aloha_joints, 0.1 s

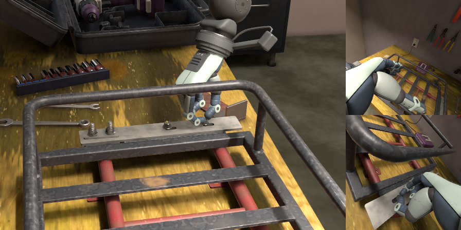R joints 139 11 12 112 4 4 -3, 527 -139 977, -9 19 -98, 99 6 -8, 0, tips 13 31 91, 16 46 93, 5 38 52, -8 36 47. L joints 158 49 65 103 57 -15 31, 516 160 1351, 33 -78 -53, -86 -48 17, 81, tips 13 10 103, 18 -89 104, 3 -89 105, -11 -90 102. Torso joints 757. Camera 1046 505 1470, -50 -71 -50, -83 56 2
[2.752, 0.853, 1.143, 1.794, 0.986, -0.269, 0.533, 1.00, 0.013, 0.010, 0.103, 0.018, -0.089, 0.104, 0.003, -0.089, 0.105, -0.011, -0.090, 0.102, 2.429, 0.191, 0.217, 1.954, 0.072, 0.061, -0.044, 0.00, 0.013, 0.031, 0.091, 0.016, 0.046, 0.093, 0.005, 0.038, 0.052, -0.008, 0.036, 0.047, 0.757]

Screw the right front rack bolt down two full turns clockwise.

[2.751, 0.850, 1.142, 1.791, 0.985, -0.269, 0.533, 1.00, 0.013, 0.010, 0.103, 0.018, -0.089, 0.104, 0.003, -0.089, 0.105, -0.011, -0.090, 0.102, 2.427, 0.159, 0.237, 1.964, 0.141, 0.083, 0.086, 0.00, 0.019, 0.054, 0.073, 0.021, 0.023, 0.071, 0.005, 0.038, 0.052, -0.008, 0.036, 0.047, 0.757]
